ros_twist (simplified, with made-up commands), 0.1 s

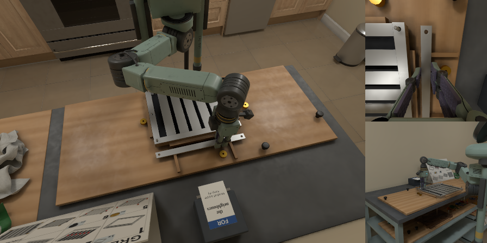R 727 33 929, 0 0 -100, 100 0 0, 21. Base. Camera 1026 -164 1556, -54 12 -84, 24 97 -1

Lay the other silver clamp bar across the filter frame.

twist: {linear: {x: -0.060, y: 0.002, z: 0.120}, angular: {x: 0.00, y: 0.00, z: 0.00}}
gripper: {position: 0.012}
cmd_vel: {linear: {x: 0.000, y: 0.000}, angular: {z: 0.00}}
